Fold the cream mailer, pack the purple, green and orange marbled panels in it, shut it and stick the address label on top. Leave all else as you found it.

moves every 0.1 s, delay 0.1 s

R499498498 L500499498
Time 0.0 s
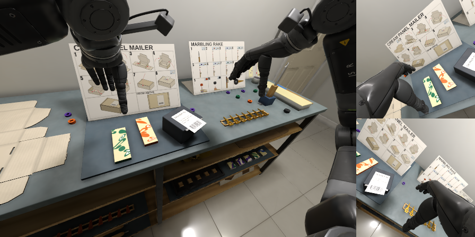C540 R557544348500600500455500589096t515488623i521606624m504606625r487607622l472604602e614552298 L466549325500600500546500411096t515512623i521394624m504394625r487393622l472396602e414518257 E472531

E510502
E535506
R500499499 L499499499 E567511
E592515
E597515
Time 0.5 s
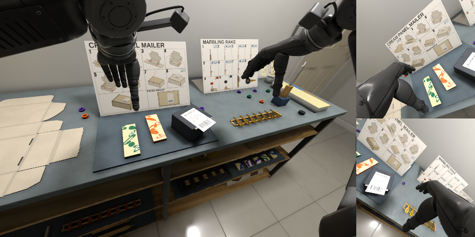C541 R570543341500600500464500593096t515488623i521606624m504606625r487607622l472604602e621551286 L477548328500600500536500407096t515512623i521394624m504394625r487393622l472396602e418517266 E479532

E578512
hold
hold
hold
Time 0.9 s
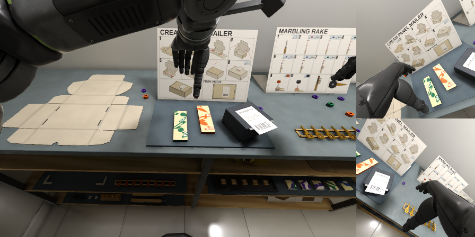C545 R605542312500600500498500600096t515488623i521606624m504606625r487607622l472604602e634550242 L512547330500600500503500400096t515512623i521394624m504394625r487393622l472396602e436516292 E499535

hold
hold
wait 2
R499497499 L499497498
R499493498e500496500 L499493498e503501501
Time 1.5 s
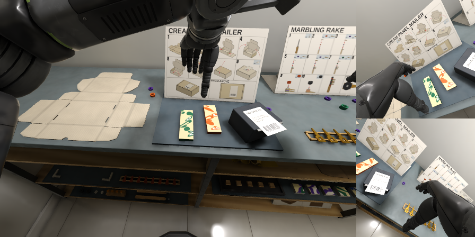C545 R607542309500600500500500600096t515488623i521606624m504606625r487607622l472604602e635550239 L515547330500600500500500400096t515512623i521394624m504394625r487393622l472396602e438516293 E500535

R499486497501500500500e499491499 L499486497501500500500e504499501
R499480497e499484498 L499480497e504495500
R498475497e498479498 L499475497e505490498
R498472497e498476499 L499473498e506487497
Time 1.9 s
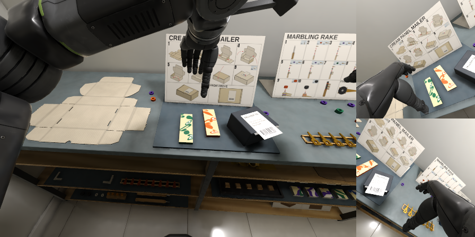C544 R607542311500600501500499600096t515488623i521606624m504606625r487607622l472604602e634552242 L515546332500600501500501400096t515512623i521394624m504394625r487393622l472396602e439520296 E500535

R499468499e497474503 L499469499e507484496
R499472500e497475501 L499472500e506484495
R499476500e498477498 L499476500e504485496
R499477499e499478496 L499478499e504484496
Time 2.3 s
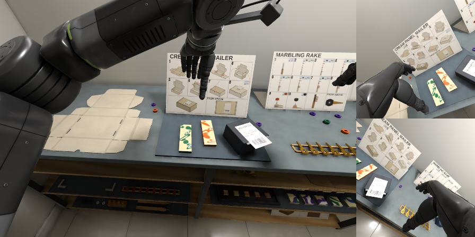C541 R607542318500600500500500600096t515488623i521606624m504606625r487607622l472604602e633554250 L515547339500600500500500400096t515512623i521394624m504394625r487393622l472396602e441526301 E500535

R499474499e499476496 L499475499e503482495
R498476499e499476497 L498476499e503482496
R498476499e499477498 L498476499e504483496
R498477500e499479498 L499478499e504483497
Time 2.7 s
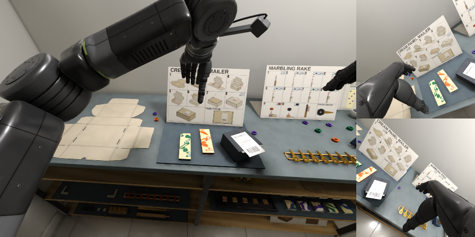C539 R607544323500600500500500600096t515488623i521606624m504606625r487607622l472604602e632555254 L515549344500600500500500400096t515512623i521394624m504394625r487393622l472396602e442530305 E500535

R499477500e499478497 L499479500e504484497
R499477500e499477496 L499477500e504482497
R499475499e499475497 L499475499e504481497
R499474499e499475498 L499475499e504481497
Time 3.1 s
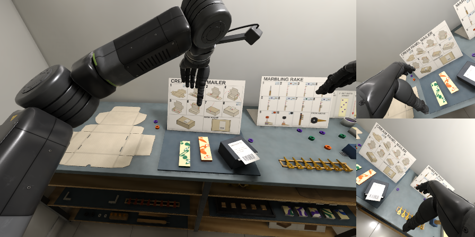C537 R607546327500600500500500600096t515488623i521606624m504606625r487607622l472604602e632556257 L515550348500600500500500400096t515512623i521394624m504394625r487393622l472396602e443534307 E500535

R499475499e499476498 L499476499e505483498
R499476500e499476498 L499477500e505484499
R498476500e500475498 L499476500e505484499
R498476500e500475498 L498476500e505484499
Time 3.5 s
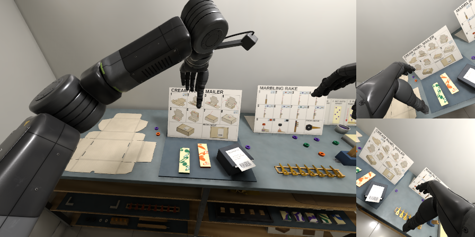C536 R607547330500600500500500600096t515488623i521606624m504606625r487607622l472604602e631557260 L515552351500600501500501400096t515512623i521394624m504394625r487393622l472396602e444537309 E500535

R498478499e500479499 L498478499e506487500
R499480499500500500500e500480497 L499482498e506490501
R499485499e501482495 L499486499e506494502
R499492499 L499492499e504500501
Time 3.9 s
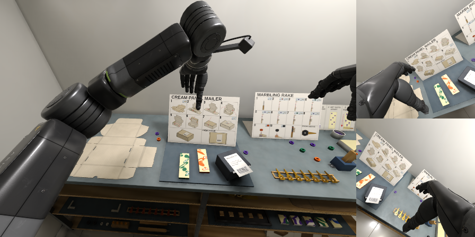C535 R607548332500600500500500600096t515488623i521606624m504606625r487607622l472604602e631558261 L515553353500600500500500400096t515512623i521394624m504394625r487393622l472396602e446541311 E500535

L499497499499500500500e506503501
hold
hold
hold
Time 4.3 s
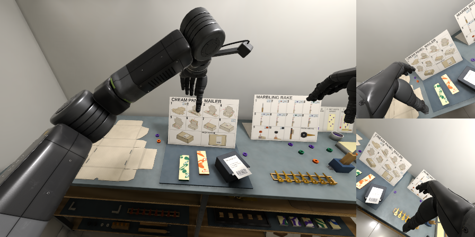C535 R607550332500600500500500600096t515488623i521606624m504606625r487607622l472604602e631557260 L515555353500600500500500400096t515512623i521394624m504394625r487393622l472396602e447544311 E500535

hold
L498498499 B500501500
B501506499
B502516498
B503528497
